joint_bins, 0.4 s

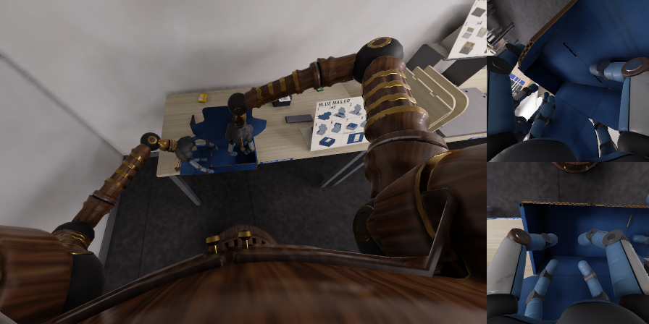R joints 29 93 -115 110 84 -66 37, 585 -64 107, -1 0 -100, 71 70 -1, 64, tips 0 -40 178, 39 0 179, 0 44 178, -40 0 178. L joints 71 45 -98 102 93 -65 -69, 595 100 68, 2 -81 -58, 3 58 -81, 105, tips 0 65 176, 102 1 179, 0 -59 179, -88 -2 177. Torso joints 365. Base. Camera 101 -9 812, 49 -7 -87, -15 -99 0

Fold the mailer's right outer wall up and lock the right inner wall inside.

120 106 110 109 108 141 129 80 128 127 129 130 128 129 128 122 129 127 128 129 128 128 128 128 128 128 128 173 128 128 128 128 128 128 128 128 128 128 128 128 128 128 128 128
